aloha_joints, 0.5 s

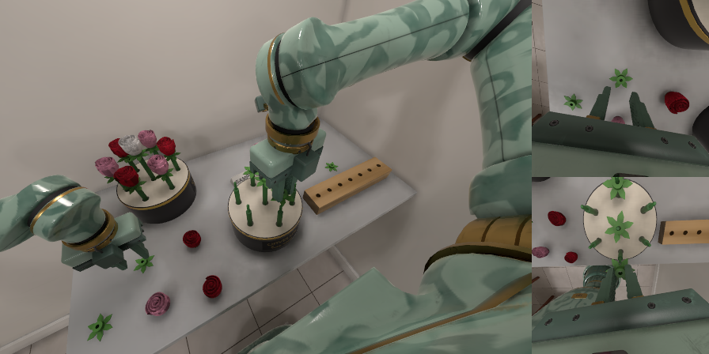R joints 126 49 -102 138 137 -99 105, 338 -171 215, 1 1 -100, 20 -98 -1, 17. L joints 98 39 -104 115 -125 92 -127, 431 149 61, 0 0 -100, 6 -100 0, 34. Torso joints 276. Base. Camera 160 -37 508, 57 -31 -76, -48 -88 0
[1.709, 0.676, -1.815, 2.010, -2.188, 1.606, -2.211, 0.31, 2.202, 0.854, -1.777, 2.407, 2.399, -1.727, 1.836, 0.16, 0.276, 0.000, 0.000, 0.000]

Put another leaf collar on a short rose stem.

[1.659, 0.665, -1.829, 1.950, -2.204, 1.554, -2.227, 0.31, 2.138, 0.854, -1.801, 2.429, 2.301, -1.694, 1.848, 0.12, 0.276, 0.000, 0.000, 0.000]
